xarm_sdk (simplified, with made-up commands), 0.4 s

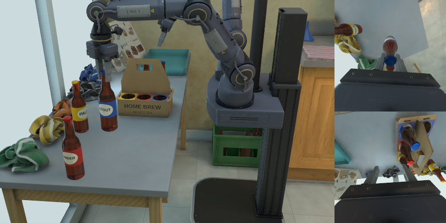R 406 -122 297, 38 0 -93, 2 100 1, 65. L 532 403 305, 1 0 -100, -84 54 0, 29. Base. Camera 177 1523 719, 11 -90 -43, -99 -12 -1
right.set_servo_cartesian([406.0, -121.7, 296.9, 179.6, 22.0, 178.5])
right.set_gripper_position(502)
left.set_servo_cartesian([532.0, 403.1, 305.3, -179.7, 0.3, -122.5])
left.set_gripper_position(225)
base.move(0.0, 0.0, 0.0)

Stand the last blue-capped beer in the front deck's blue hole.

right.set_servo_cartesian([414.2, -190.0, 305.7, 179.9, 22.0, 178.4])
left.set_servo_cartesian([496.7, 311.4, 307.0, -179.8, 0.0, -137.7])
left.set_gripper_position(0)
